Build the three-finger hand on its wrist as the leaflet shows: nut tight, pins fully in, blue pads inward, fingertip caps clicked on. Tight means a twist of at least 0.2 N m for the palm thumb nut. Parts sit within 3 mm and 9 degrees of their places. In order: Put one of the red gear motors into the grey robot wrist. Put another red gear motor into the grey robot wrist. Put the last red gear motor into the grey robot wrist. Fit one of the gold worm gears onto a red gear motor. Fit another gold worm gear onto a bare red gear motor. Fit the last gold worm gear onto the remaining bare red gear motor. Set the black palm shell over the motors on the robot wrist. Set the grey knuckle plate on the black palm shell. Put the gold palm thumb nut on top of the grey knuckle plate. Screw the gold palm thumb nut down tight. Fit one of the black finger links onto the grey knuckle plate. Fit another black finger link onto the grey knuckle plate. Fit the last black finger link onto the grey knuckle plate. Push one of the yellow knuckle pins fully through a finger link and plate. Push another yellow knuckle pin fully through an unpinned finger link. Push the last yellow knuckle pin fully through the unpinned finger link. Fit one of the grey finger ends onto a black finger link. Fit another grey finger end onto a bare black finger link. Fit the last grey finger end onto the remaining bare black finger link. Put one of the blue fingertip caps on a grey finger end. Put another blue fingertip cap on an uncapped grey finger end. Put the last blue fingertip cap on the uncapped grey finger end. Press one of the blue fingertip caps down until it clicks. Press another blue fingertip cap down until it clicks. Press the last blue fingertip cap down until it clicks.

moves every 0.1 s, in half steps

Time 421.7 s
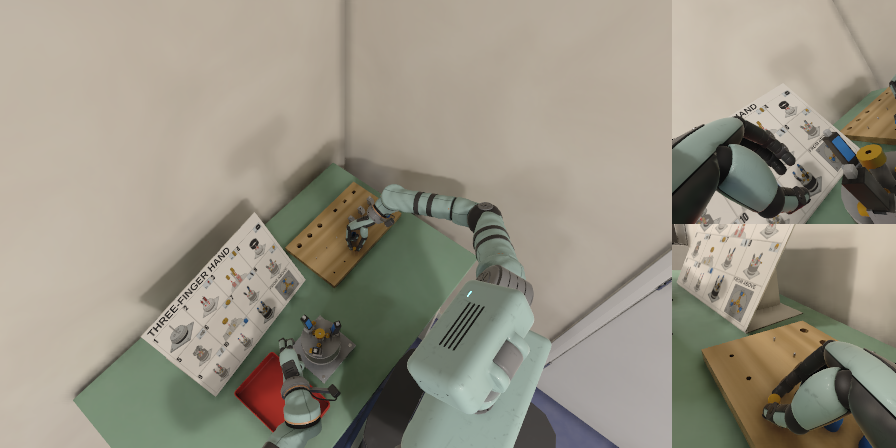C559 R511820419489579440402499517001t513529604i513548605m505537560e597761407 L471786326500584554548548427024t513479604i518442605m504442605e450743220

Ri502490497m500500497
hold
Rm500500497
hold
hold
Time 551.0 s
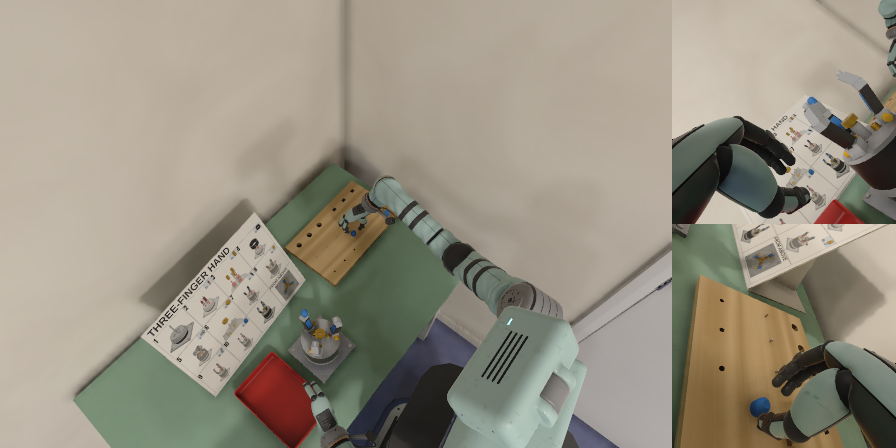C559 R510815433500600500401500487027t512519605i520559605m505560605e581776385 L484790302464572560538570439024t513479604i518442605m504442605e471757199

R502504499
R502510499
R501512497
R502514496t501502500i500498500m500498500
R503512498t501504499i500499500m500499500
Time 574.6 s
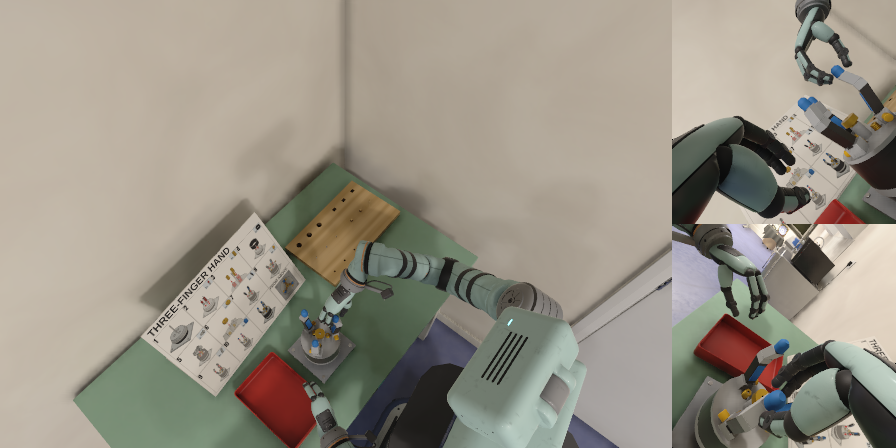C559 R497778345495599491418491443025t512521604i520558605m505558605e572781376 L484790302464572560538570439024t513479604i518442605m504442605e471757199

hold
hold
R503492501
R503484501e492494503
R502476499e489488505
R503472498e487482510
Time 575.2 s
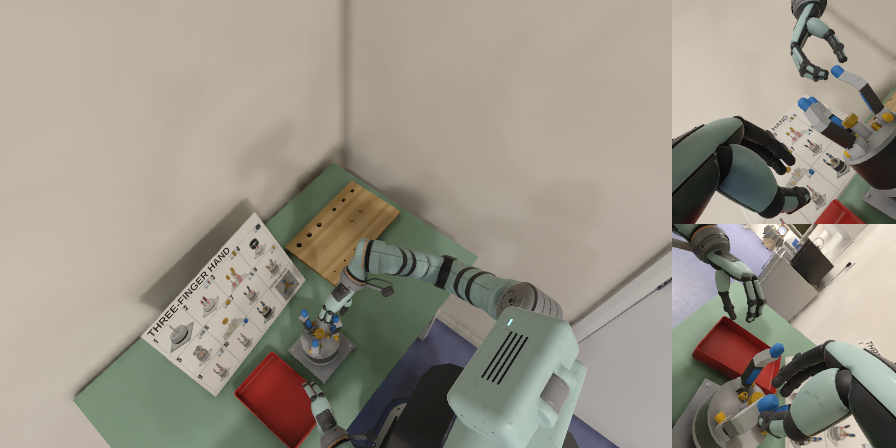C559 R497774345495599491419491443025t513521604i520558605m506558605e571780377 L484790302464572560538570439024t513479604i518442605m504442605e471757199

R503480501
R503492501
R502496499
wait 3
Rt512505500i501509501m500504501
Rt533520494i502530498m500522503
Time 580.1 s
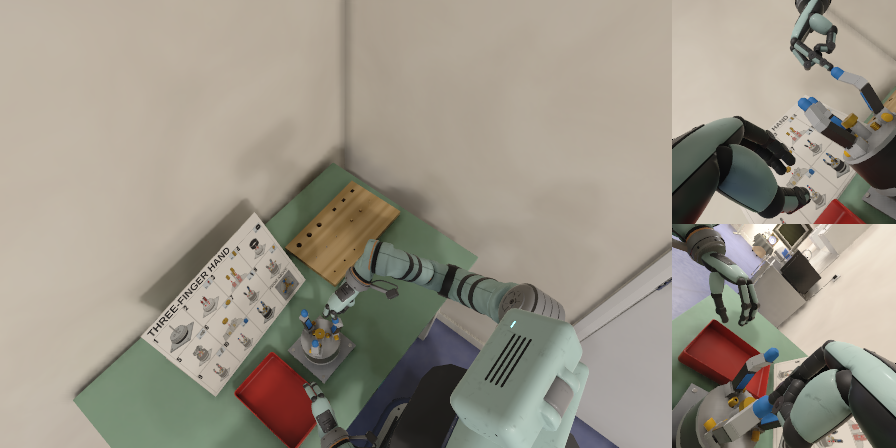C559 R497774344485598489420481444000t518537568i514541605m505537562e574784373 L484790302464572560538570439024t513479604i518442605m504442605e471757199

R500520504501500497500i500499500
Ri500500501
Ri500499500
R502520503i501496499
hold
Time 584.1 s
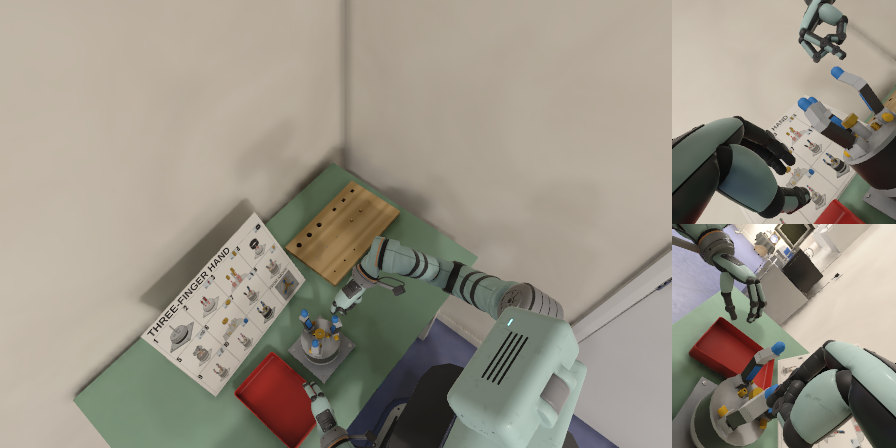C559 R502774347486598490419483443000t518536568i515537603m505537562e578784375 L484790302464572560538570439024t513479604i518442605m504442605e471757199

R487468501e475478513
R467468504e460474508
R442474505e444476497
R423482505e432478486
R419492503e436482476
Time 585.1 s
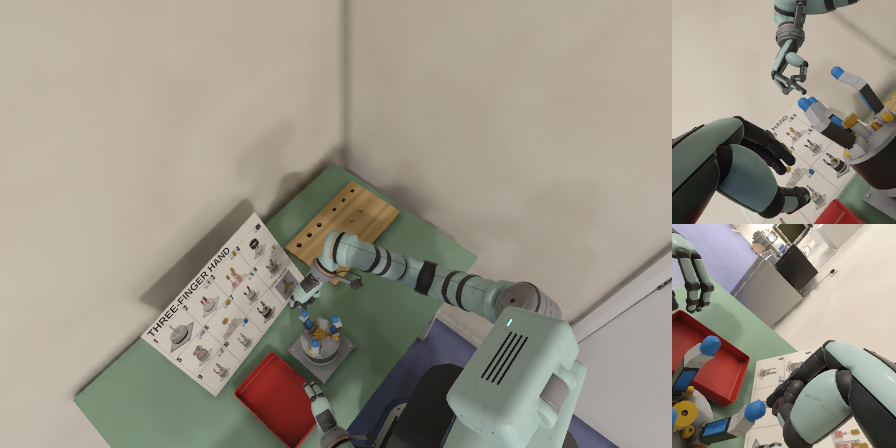C559 R477771348486598490419483443000t518536568i515537603m505537562e558776371 L484790302464572560538570439024t513479604i518442605m504442605e471757199

hold
hold
hold
R503500501
R503504501
R503506501
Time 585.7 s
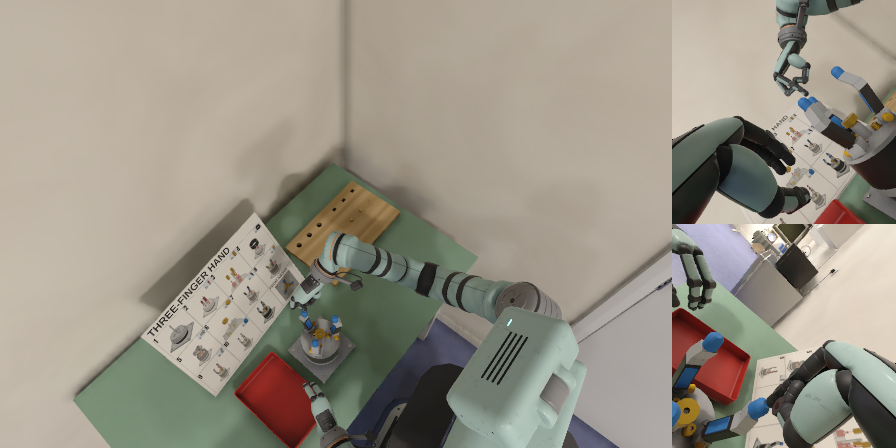C559 R477773349486598490419483443000t518536568i515537603m505537562e558777371 L484790302464572560538570439024t513479604i518442605m504442605e471757199

R502506499
R502504499
R503504501
R503506501
R503508501
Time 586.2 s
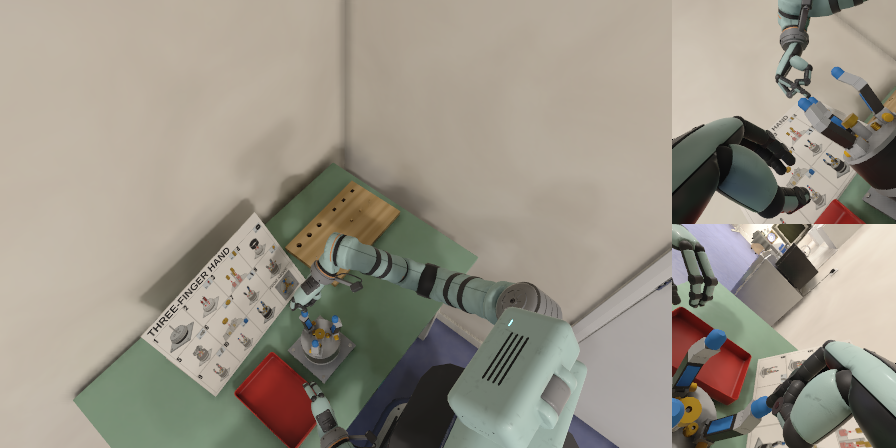C559 R477774348486598490419482444000t518536568i515537603m505537562e559778370 L484790302464572560538570439024t513479604i518442605m504442605e471757199

R503510501i499502501
R503514501i499503501
R501516502i499504501
R501518502
hold
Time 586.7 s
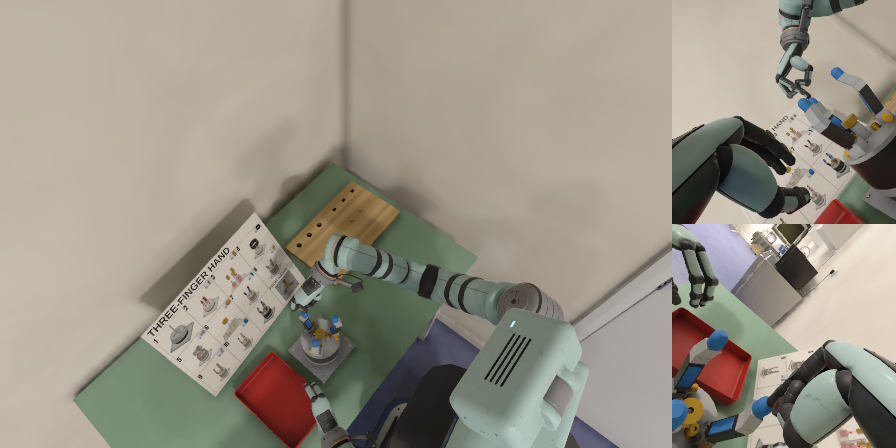C559 R477774348485598489420482444000t518536568i515537603m505537562e559778370 L484790302464572560538570439024t513479604i518442605m504442605e471757199

R501520502i499504502
Ri499505502
R500520504502500499500i499506502
Ri498508502
Ri498509502
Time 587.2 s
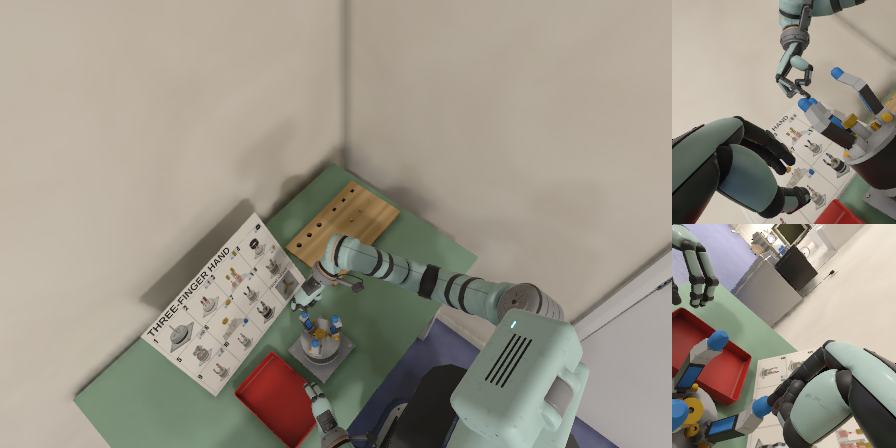C559 R477774348485598489420481443000t518537568i515539604m505537562e559778370 L484790302464571560538570439024t513479604i518442605m504442605e471757199

R499520503
Ri498506502
Ri498506502
R501512502i498506501
R501504502i499504501e499504494
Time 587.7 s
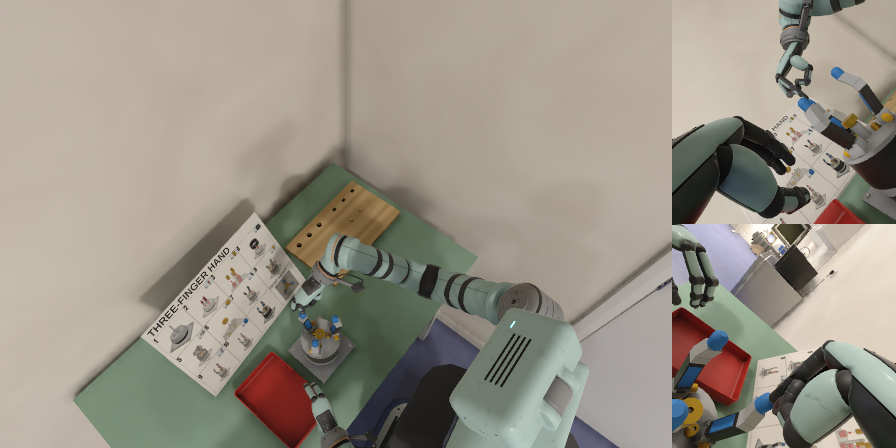C559 R477774348485598490420482443000t518537568i514543606m505537562e559778370 L484790302464572560538570439024t513479604i518442605m504442605e471757199

R499496503
R498488504i499503500
R493488507
R489494512i501496499
R489506512i501497499
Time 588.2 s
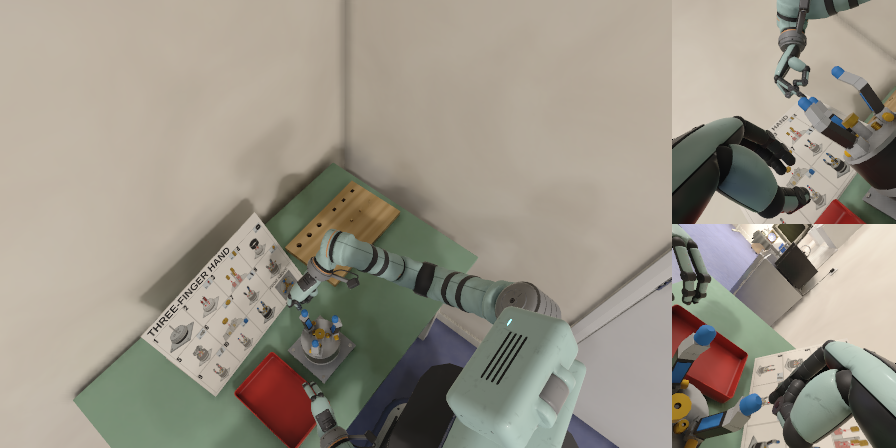C559 R474773351486598490420482443000t518537568i514542605m505537562e557776371 L484790302464572560538570439024t513479604i518442605m504442605e471757199

R493516507
R498518504i500499500
R502518499
R507512496
R510504494
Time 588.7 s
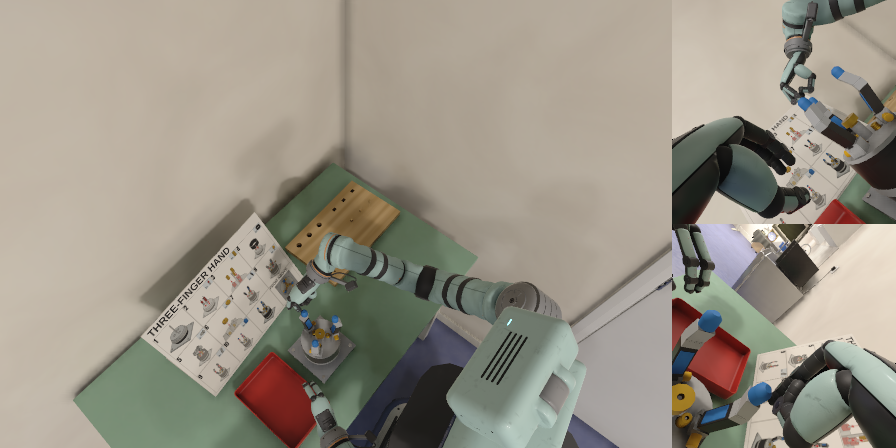C559 R474778351486598490419482443000t518537568i515540605m505537562e558778369 L484790302464572560538570439024t513479604i518442605m504442605e471757199

R512500493
R515498490
R515498490
R514496492e503508493
R512496493
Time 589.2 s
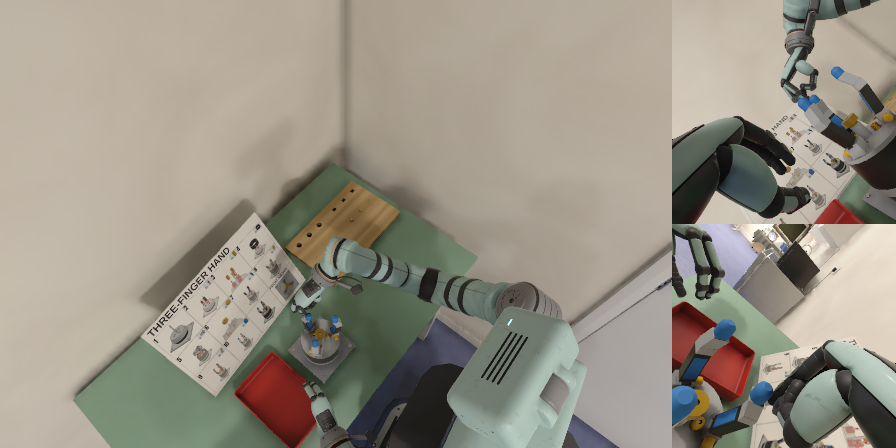C559 R477778348485598490419482443000t518537568i515540605m505537562e560780368 L484790302464572560538570439024t513479604i518442605m504442605e471757199

R507496493
R505498497
hold
R499498503
R494498506
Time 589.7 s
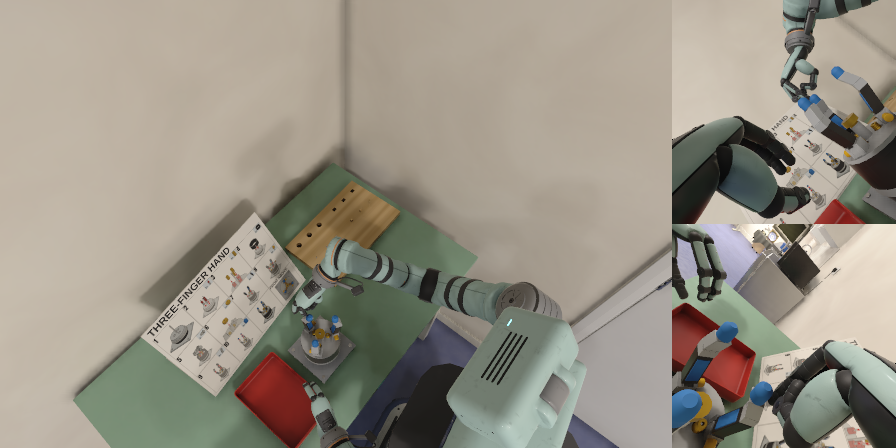C559 R477778348486598490420482443000t518537568i515540605m505537562e560781368 L484790302464572560538570439024t513479604i518442605m504442605e471757199

R493498507
R494498506
R494498506
R496496505
R496494505
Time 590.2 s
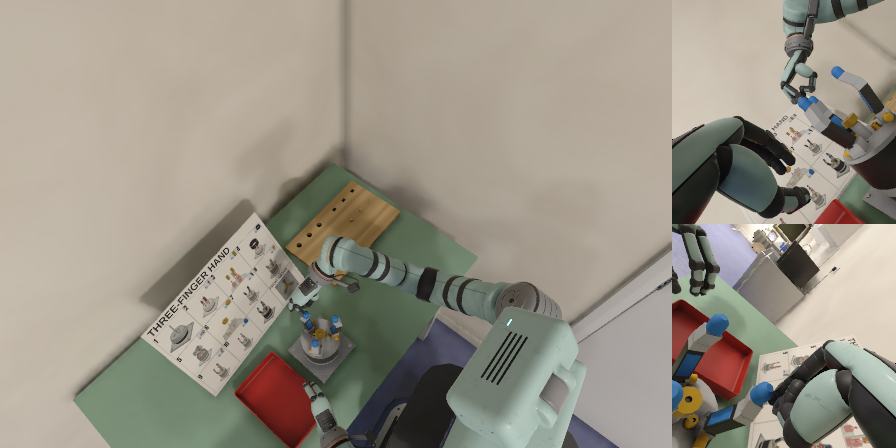C559 R475778350486598490420482443000t518537568i515540605m505537562e559780368 L484790302464572560538570439024t513479604i518442605m504442605e471757199

R496492505
R498492504
hold
hold
hold
R503492501
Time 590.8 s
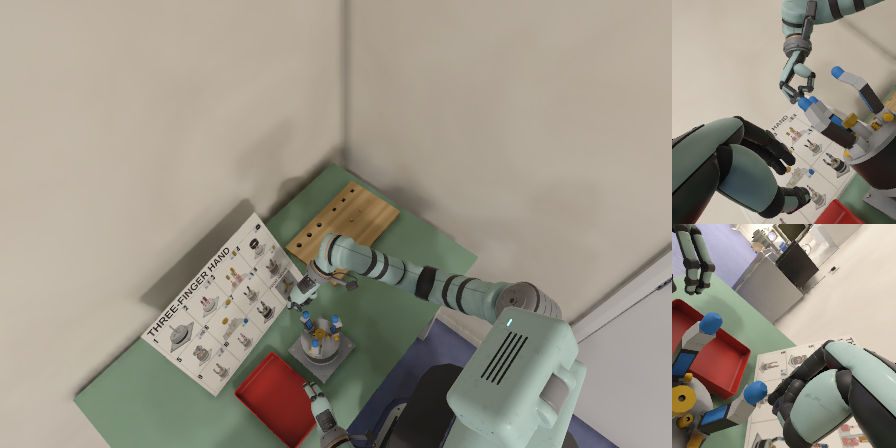C559 R474777350486598490419482443000t518537568i515540605m505537562e558779369 L484790302464572560538570439024t513479604i518442605m504442605e471757199

R501486502
R499476503
R500470500
R503466493
R509462485
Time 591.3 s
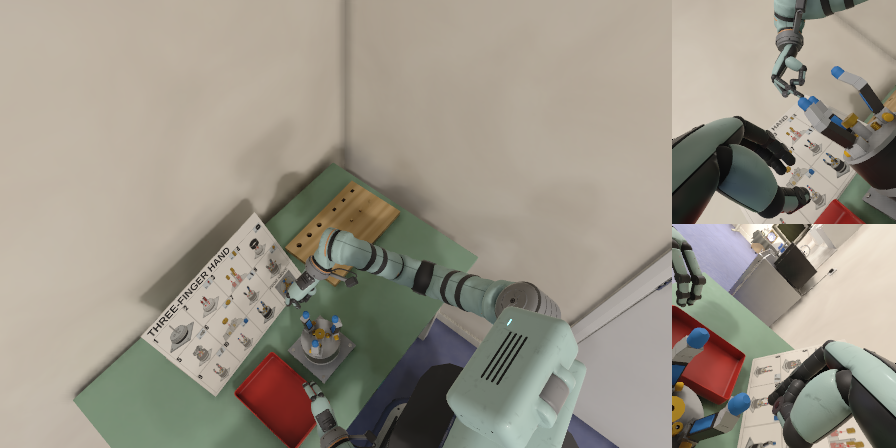C559 R474770350486598490419482443000t518537568i515540605m505537562e556775371 L484790302464572560538570439024t513479604i518442605m504442605e471757199

R519464467e493492500
R528470447e496502493
R533482432
R536494428
R533508439
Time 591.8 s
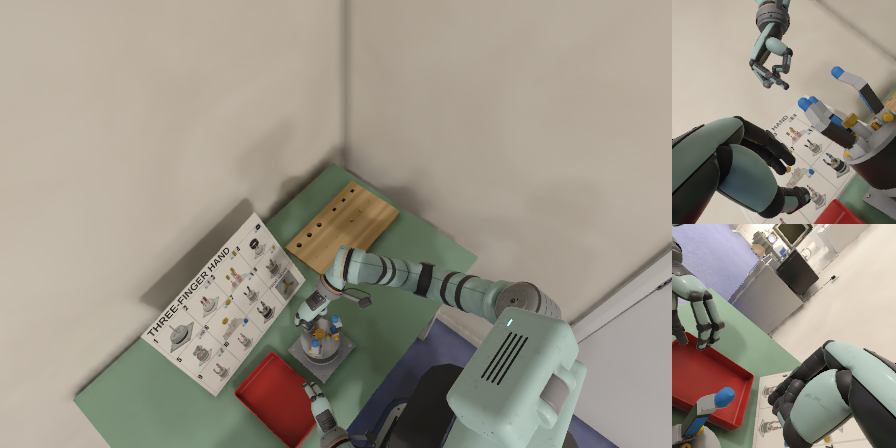C559 R482766334485598491419482444000t518537568i515540605m505537562e556776370 L484790302464572560538570439024t513479604i518442605m504442605e471757199

R527520453
R517522471e511526476
R509520488
R503514498
R502506499
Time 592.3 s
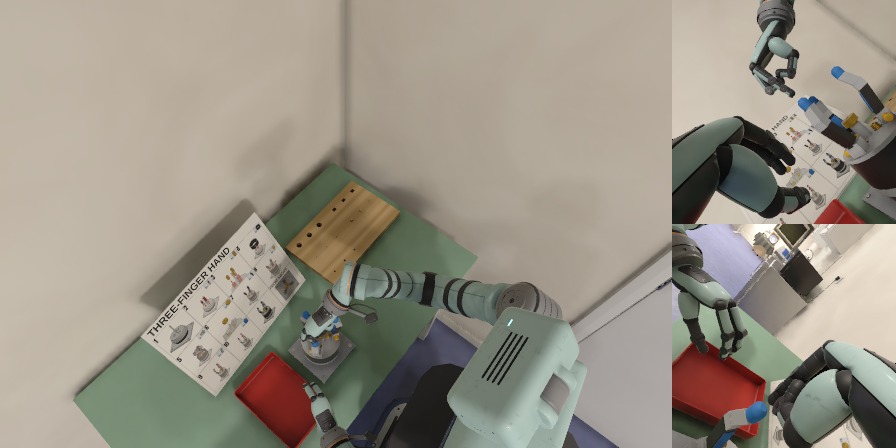C559 R484771328485598490419482443000t518537568i515540605m505537562e559781366 L484790302464572560538570439024t513479604i518442605m504442605e471757199

hold
hold
hold
R503502501
R503506501
R503506501
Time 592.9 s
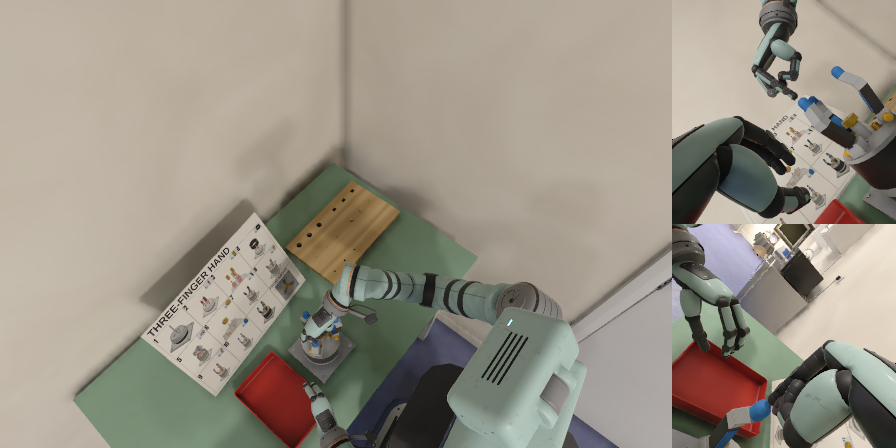C559 R484773328486598490419482443000t518537568i515540605m505537562e559782365 L484790302464572560538570439024t513479604i518442605m504442605e471757199

R503504501
R503504501
R503504501
R503504501
R503506501
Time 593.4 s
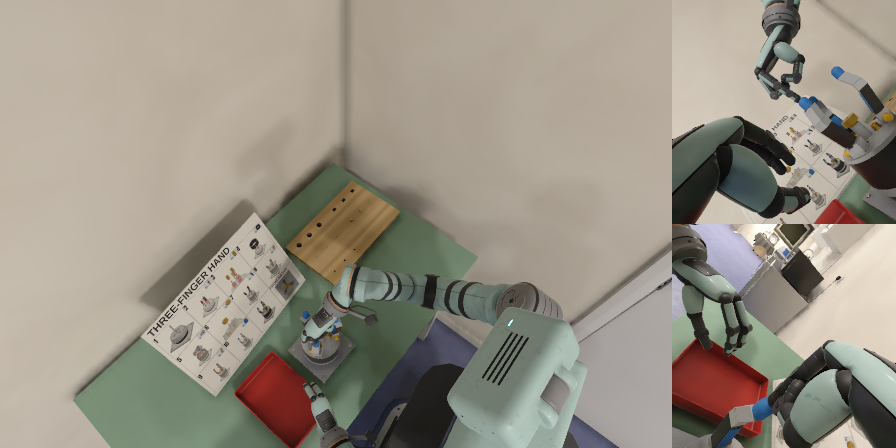C559 R485774328485598490420482443000t518537568i515540605m505537562e560783365 L484790302464572560538570439024t513479604i518442605m504442605e471757199

R504510502
R502512503
R502512503
R501514502
hold
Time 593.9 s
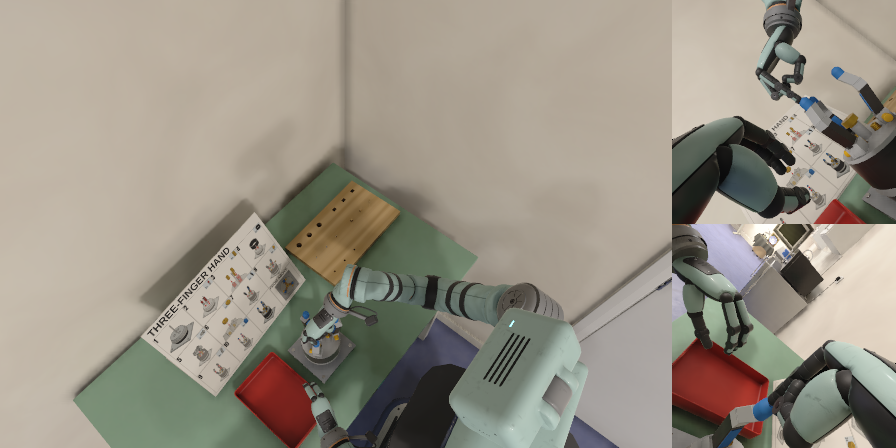C559 R485775328485598490420482443000t518537568i514540605m505537562e561783365 L484790302464572560538570439024t513479604i518442605m504442605e471757199

R502516503
hold
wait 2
R500506504
R500498504
R501490502
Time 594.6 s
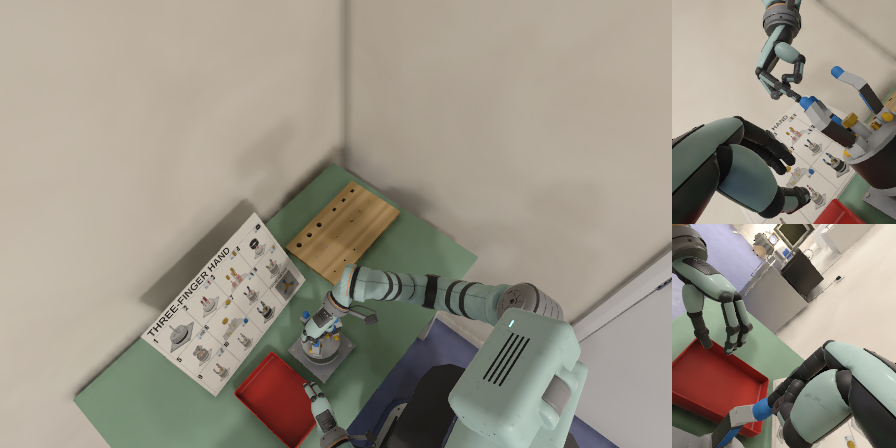C559 R484774329485598490420482443000t518537568i515540604m505537562e560783365 L484790302464572560538570439024t513479604i518442605m504442605e471757199

R503486493
R502488485e489498490
R501494478
R502506480
R502516487
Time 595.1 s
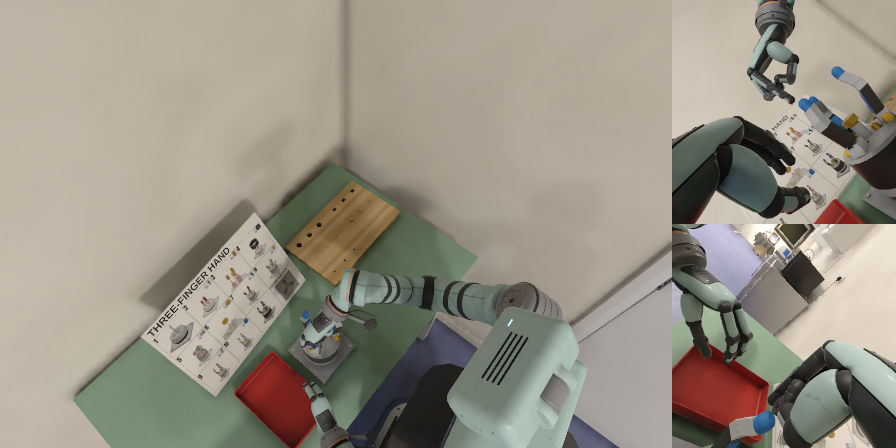C559 R484774325486598490419483443000t518537568i515540605m505537562e559783363 L484790302464572560538570439024t513479604i518442605m504442605e471757199

R501518494
R501518502
R504512507
R504504510
R504500514
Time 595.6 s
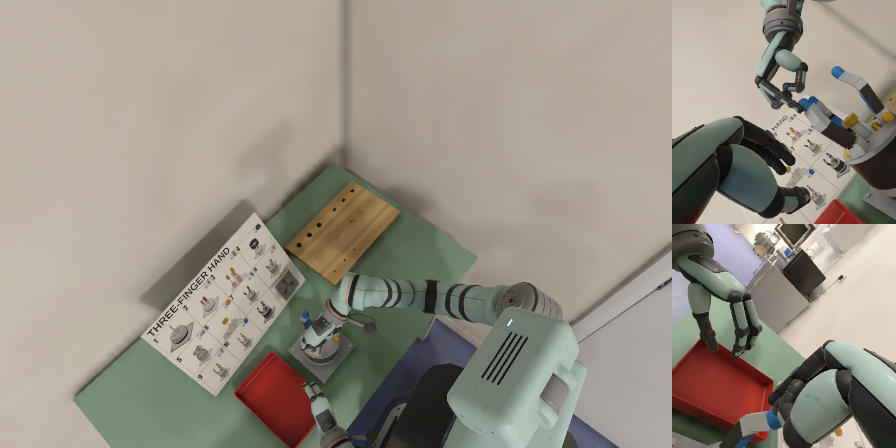C559 R484778325485598490420482443000t518537568i515540605m505537562e561785362 L484790302464572560538570439024t513479604i518442605m504442605e471757199

R505498516
R505498516
R506496513
R505496511
R504496510
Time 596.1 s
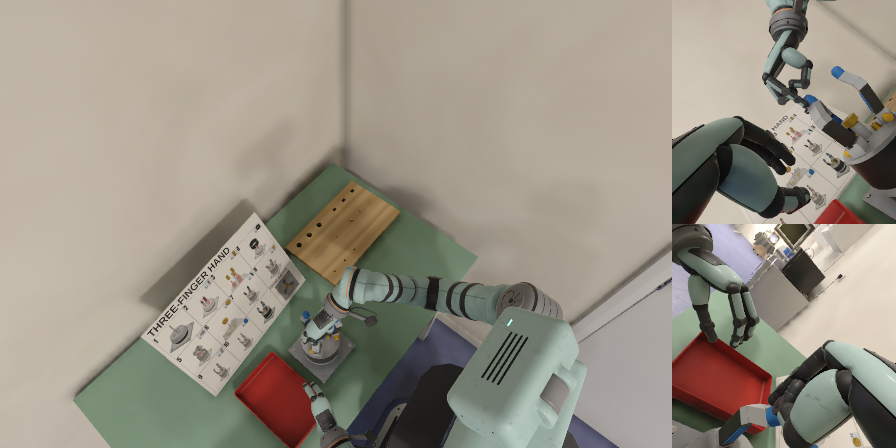C559 R485778329485598490420482443000t518537568i515540605m505537562e562785364 L484790302464572560538570439024t513479604i518442605m504442605e471757199

Re500502496
R502498499
R501498494
R501498490
R500498488
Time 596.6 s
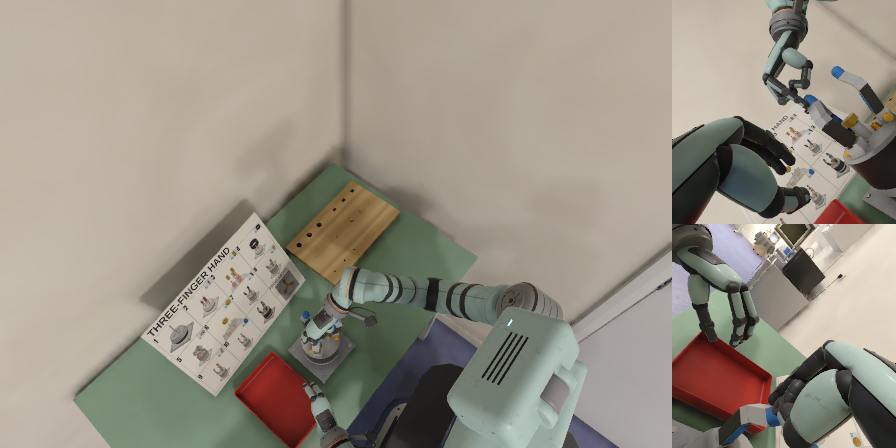C559 R485778329486598490419482443000t518537568i515540605m505537562e562785363 L484790302464572560538570439024t513479604i518442605m504442605e471757199

R501498490
R501498490
R501496490
R502494492
R502492492
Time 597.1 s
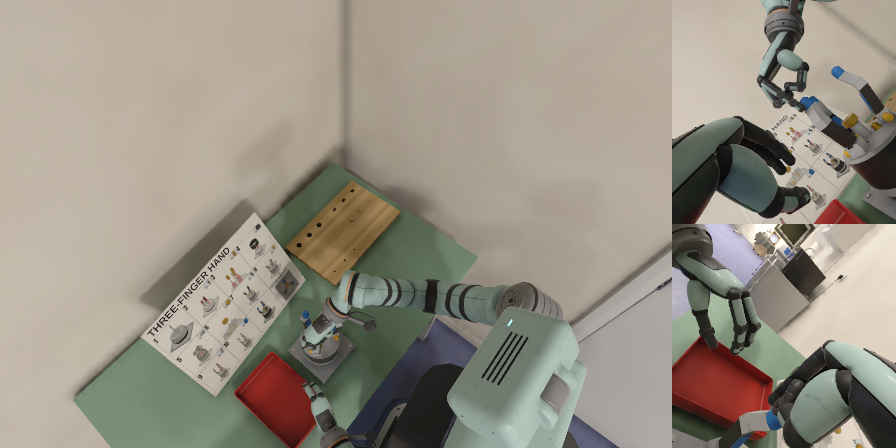C559 R484778326486598490419482443000t518537568i515540605m505537562e561785362 L484790302464572560538570439024t513479604i518442605m504442605e471757199

hold
R503496498
hold
hold
R502492499
R502484499
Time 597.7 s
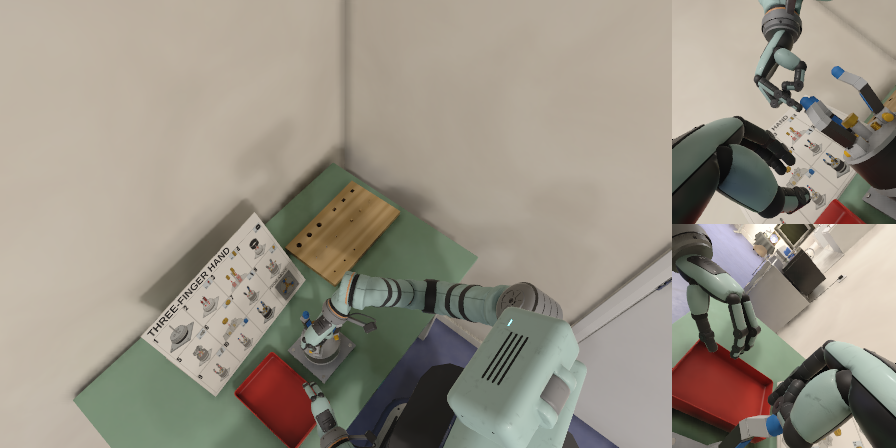C559 R484777325486598490419482443000t518537568i515540605m505537562e560784362 L484790302464572560538570439024t513479604i518442605m504442605e471757199

R501476497
R503470498
R514466500
R528462504e497486518
R544462510e509488525
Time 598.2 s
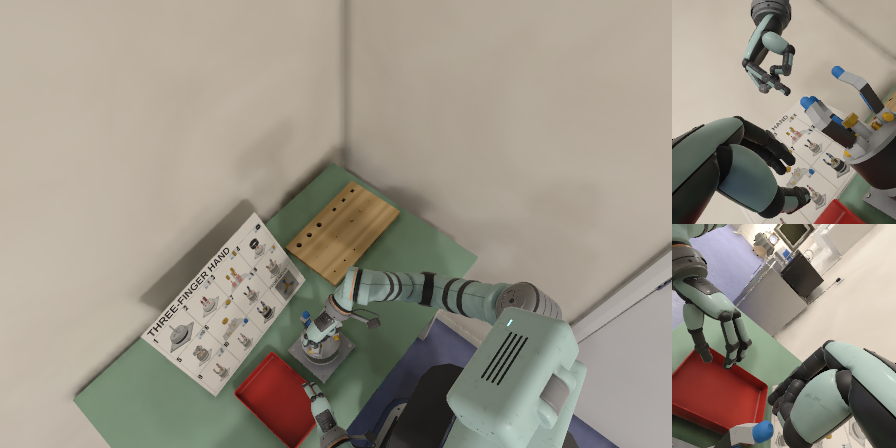C559 R487769325485598490419482444000t518537568i515540605m505537562e558780366 L484790302464572560538570439024t513479604i518442605m504442605e471757199

R556464515
R552472515
R539480513
R524488509499498498500
R514492503
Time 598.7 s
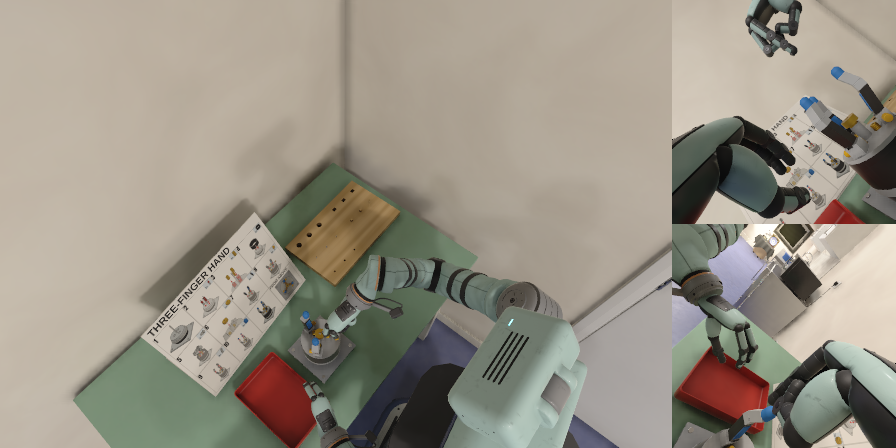C559 R498763329485598490420482443000t518537568i515540605m505537562e563777374 L484790302464572560538570439024t513479604i518442605m504442605e471757199

hold
hold
hold
R504500507
R507502515
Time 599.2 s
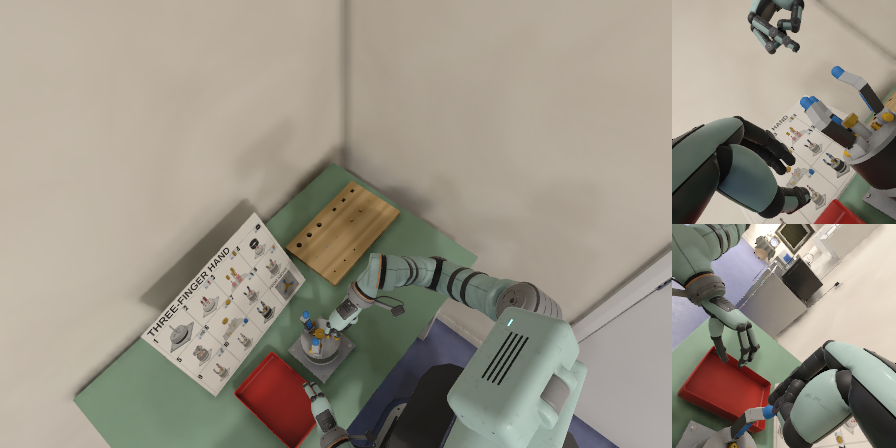C559 R499763330486598490420482443000t518537568i515540605m505537562e564777375 L484790302464572560538570439024t513479604i518442605m504442605e471757199

R508504524
R508508535e520512502
R510516550e530518503
R513522558e538518505
R511530552
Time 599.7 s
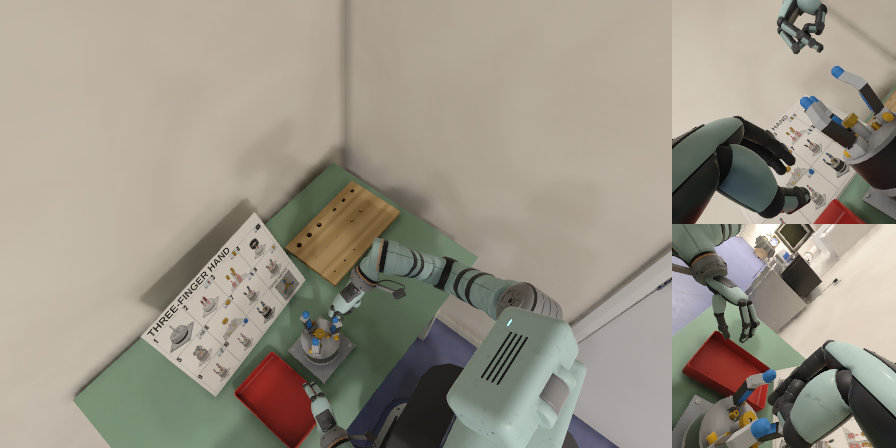C559 R501768342486598489420482443000t518537568i515540605m505537562e571780377 L484790302464572560538570439024t513479604i518442605m504442605e471757199

R509536541
R507532522
R504524507
R502514499
R501506497
